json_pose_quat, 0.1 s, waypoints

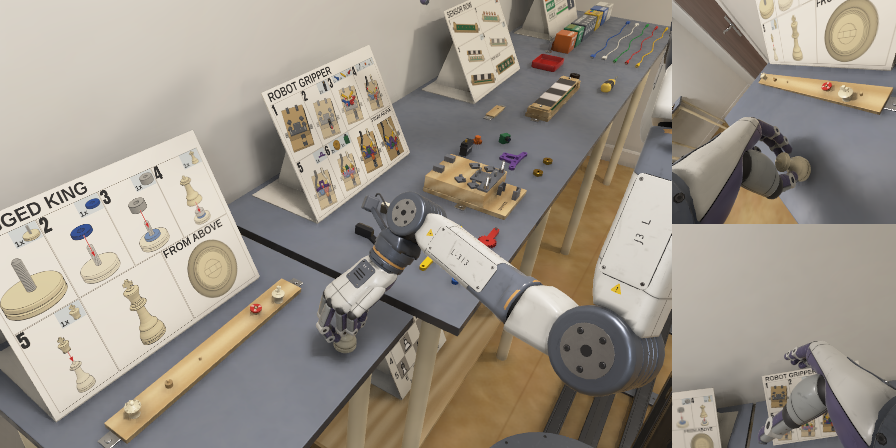R 576 -46 492, 39 65 -66, 91 -39 15, 96, tips 15 -12 123, 21 106 124, 4 106 125, -13 107 122, -28 104 102. L 430 341 45, 1 0 -100, -46 -89 0, 26, tips 15 -27 125, 24 -67 125, 6 -67 125, -10 -40 66, -22 -39 59. Camera 81 928 719, 44 -69 -57, -83 -56 3
{"right": {"position": [0.576, -0.046, 0.492], "rotation": [0.167, -0.744, -0.525, -0.379], "gripper": 0.096, "thumb": [0.015, -0.012, 0.123], "index": [0.021, 0.106, 0.124], "middle": [0.004, 0.106, 0.125], "ring": [-0.013, 0.107, 0.122], "little": [-0.028, 0.104, 0.102]}, "left": {"position": [0.430, 0.341, 0.045], "rotation": [0.000, 0.971, -0.238, 0.007], "gripper": 0.026, "thumb": [0.015, -0.027, 0.125], "index": [0.024, -0.067, 0.125], "middle": [0.006, -0.067, 0.125], "ring": [-0.010, -0.040, 0.066], "little": [-0.022, -0.039, 0.059]}}

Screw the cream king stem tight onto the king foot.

{"left": {"position": [0.430, 0.338, 0.044], "rotation": [-0.002, 0.996, -0.085, 0.003], "gripper": 0.025, "thumb": [0.015, -0.028, 0.125], "index": [0.024, -0.067, 0.126], "ring": [-0.010, -0.040, 0.065], "little": [-0.021, -0.039, 0.059]}}
